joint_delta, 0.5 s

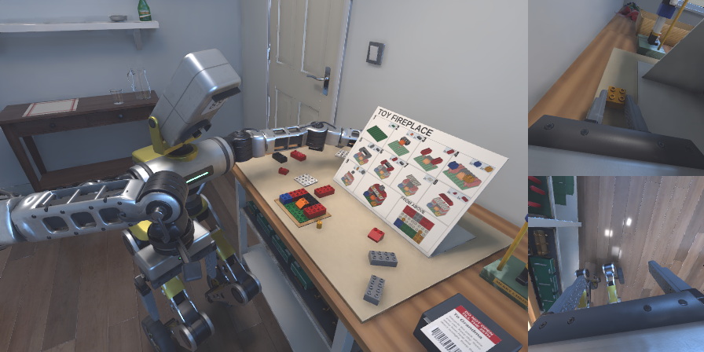R joints 136 49 -113 101 121 -98 49, 403 -233 136, 0 0 -100, 0 -100 0, 110. L joints 93 68 -102 37 -20 52 -75, 593 600 42, 86 -28 -43, -31 -95 0, 31. Torso joints 197. Base. Camera 741 -378 588, -59 62 -52, 72 69 1

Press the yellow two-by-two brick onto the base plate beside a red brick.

R501499501498501498499500 L651672440618412572529487 T499 B500500500
